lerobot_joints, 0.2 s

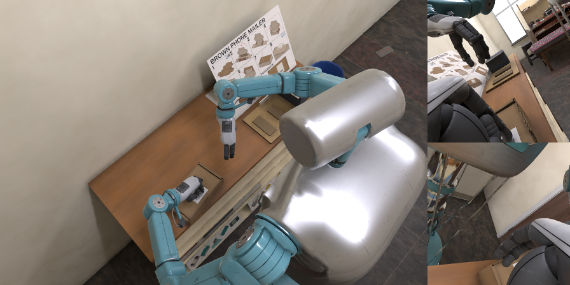R joints 54 23 -62 90 89 -87 -72, 370 -45 156, 1 0 -100, -63 78 0, 60, tips 15 9 124, 21 84 125, 4 85 125. L joints 24 40 -42 89 102 -62 -70, 361 131 73, -14 -36 -92, -13 93 -34, 0, tips 21 -44 80, 17 -47 124, 7 -43 74. Torso joints 446. Base. Camera 1 367 1223, 35 -32 -88, -75 -66 -6
{"right_j1.pos": 53.7, "right_j2.pos": 22.5, "right_j3.pos": -62.0, "right_j4.pos": 89.6, "right_j5.pos": 89.2, "right_j6.pos": -87.0, "right_j7.pos": -72.0, "right_grip.pos": 63, "right_thumb_x.pos": 14.8, "right_thumb_y.pos": 9.0, "right_thumb_z.pos": 124.1, "right_index_x.pos": 20.9, "right_index_y.pos": 83.9, "right_index_z.pos": 125.2, "right_middle_x.pos": 3.8, "right_middle_y.pos": 84.6, "right_middle_z.pos": 125.3, "left_j1.pos": 24.0, "left_j2.pos": 39.9, "left_j3.pos": -42.3, "left_j4.pos": 88.6, "left_j5.pos": 102.0, "left_j6.pos": -61.8, "left_j7.pos": -70.1, "left_grip.pos": 0, "left_thumb_x.pos": 21.2, "left_thumb_y.pos": -44.3, "left_thumb_z.pos": 80.1, "left_index_x.pos": 17.5, "left_index_y.pos": -47.1, "left_index_z.pos": 124.3, "left_middle_x.pos": 6.6, "left_middle_y.pos": -43.5, "left_middle_z.pos": 74.1, "t1.pos": 445.6, "forward.pos": 0.0, "left.pos": 0.0, "turn_left.pos": 0.0}

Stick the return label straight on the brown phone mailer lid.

{"right_j1.pos": 53.7, "right_j2.pos": 22.5, "right_j3.pos": -62.0, "right_j4.pos": 89.5, "right_j5.pos": 89.3, "right_j6.pos": -87.0, "right_j7.pos": -72.1, "right_grip.pos": 63, "right_thumb_x.pos": 14.8, "right_thumb_y.pos": 8.9, "right_thumb_z.pos": 124.1, "right_index_x.pos": 20.9, "right_index_y.pos": 84.1, "right_index_z.pos": 125.2, "right_middle_x.pos": 3.9, "right_middle_y.pos": 84.0, "right_middle_z.pos": 124.6, "left_j1.pos": 23.7, "left_j2.pos": 39.0, "left_j3.pos": -42.5, "left_j4.pos": 87.2, "left_j5.pos": 101.8, "left_j6.pos": -61.5, "left_j7.pos": -71.3, "left_grip.pos": 0, "left_thumb_x.pos": 21.5, "left_thumb_y.pos": -44.9, "left_thumb_z.pos": 81.0, "left_index_x.pos": 17.3, "left_index_y.pos": -47.9, "left_index_z.pos": 125.3, "left_middle_x.pos": 6.6, "left_middle_y.pos": -43.5, "left_middle_z.pos": 74.0, "t1.pos": 445.6, "forward.pos": 0.0, "left.pos": 0.1, "turn_left.pos": 0.0}
